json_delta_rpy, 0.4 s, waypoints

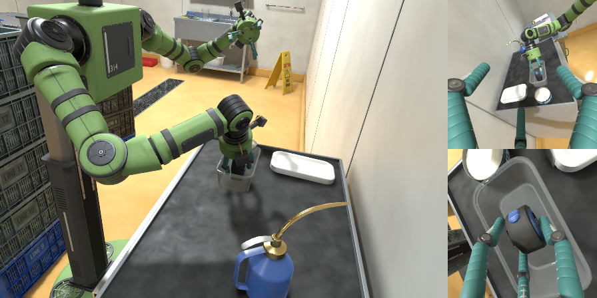R 503 -68 1003, 0 51 -86, 100 0 0, 59. L 451 242 1279, 19 -96 -18, -98 -20 1, 102. Camera 609 -799 1448, -17 86 -48, 97 24 8

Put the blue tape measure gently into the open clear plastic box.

{"right": {"position": {"x": 0.4, "y": -11.2, "z": 89.4}, "rotation": {"roll": -0.2, "pitch": -0.3, "yaw": -0.4}, "grip": 0.97}, "left": {"position": {"x": -0.1, "y": 0.1, "z": 0.2}}}
